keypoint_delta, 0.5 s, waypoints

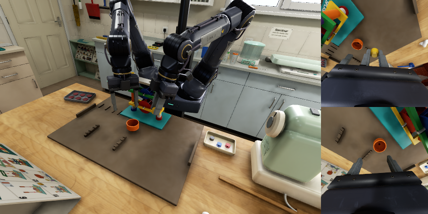R -116 341 501, 7 98 -16, 92 0 39, 74. L 4 314 449, -25 96 -9, 34 0 -94, 23. Base. Camera 491, 4 56 83, 100 -7 0

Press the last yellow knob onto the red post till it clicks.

R514558515528496471509497505 L517427595493500523509499480 B500500500
